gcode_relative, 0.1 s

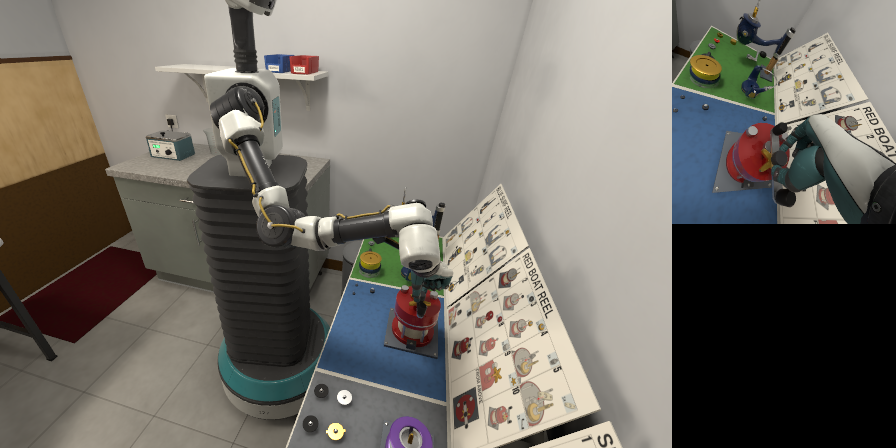R 509 -412 173, 0 0 -100, 59 81 0, 12, tips 15 28 124, 15 65 126, 6 44 74, -9 40 66, -21 39 59. Base. Camera 334 -1015 712, -6 86 -51, 100 8 2

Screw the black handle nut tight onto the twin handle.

G91 G1 X-0.1 Y-0.3 Z-0.5 A0.0 B0.1 C-9.3 S8.8
M100 (index) 0.5 -4.6 -0.5
